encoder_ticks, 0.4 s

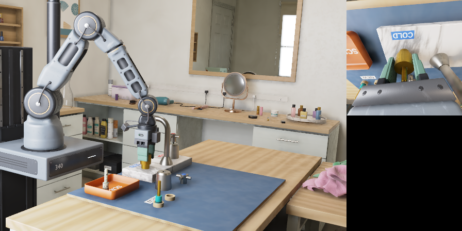R joints -29 24 124 0 33 22, 386 178 87, 0 0 -100, -12 99 0, 38. Torso joints 524. Base. Camera 1169 -1075 470, -47 87 -15, 87 48 5
1722,2319,3454,2048,2420,2297,38,524,0,0,2048

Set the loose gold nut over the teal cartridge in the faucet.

1723,2319,3457,2047,2413,2496,53,523,0,0,2048
